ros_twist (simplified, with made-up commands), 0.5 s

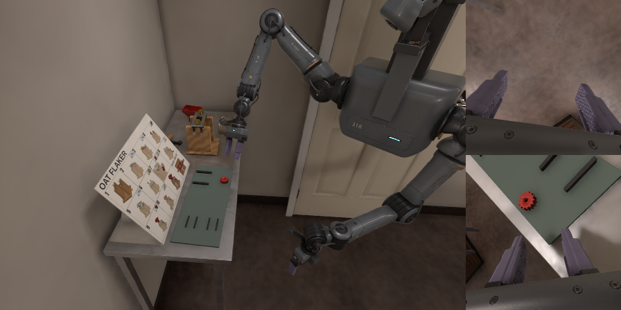R 382 -459 925, 57 22 -79, 3 -97 -24, 48. L 461 -10 655, 2 -4 -100, -95 30 -3, 94. Base. Camera 1025 130 1623, -58 -52 -63, -67 74 0

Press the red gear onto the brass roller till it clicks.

right_twist: {linear: {x: 0.106, y: 0.082, z: -0.023}, angular: {x: -0.42, y: -0.32, z: -0.04}}
right_gripper: {position: 0.048}
left_twist: {linear: {x: 0.000, y: 0.000, z: 0.000}, angular: {x: 0.00, y: 0.00, z: 0.00}}
left_gripper: {position: 0.094}
cmd_vel: {linear: {x: 0.000, y: 0.000}, angular: {z: 0.000}}
